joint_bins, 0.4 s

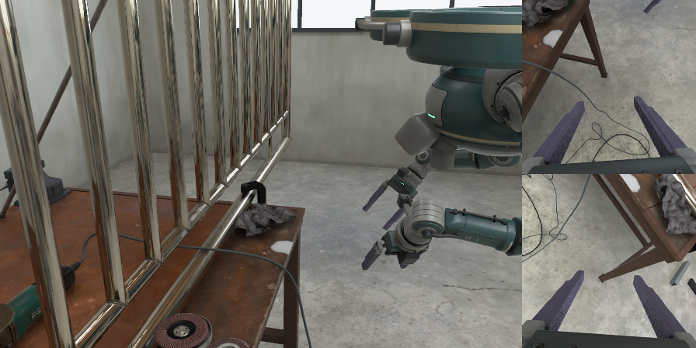R joints -40 -3 36 110 59 -55 81, 185 -292 772, 62 17 -77, 60 -73 32, 80. L joints -23 5 0 123 39 -86 109, 218 78 827, 19 -58 -79, -97 -25 -5, 80. Torso joints 603. Camera 397 1006 1379, 10 -93 -34, -99 -11 -1

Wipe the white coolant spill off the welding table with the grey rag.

128 128 128 129 128 127 129 255 128 128 128 129 128 127 129 255 99
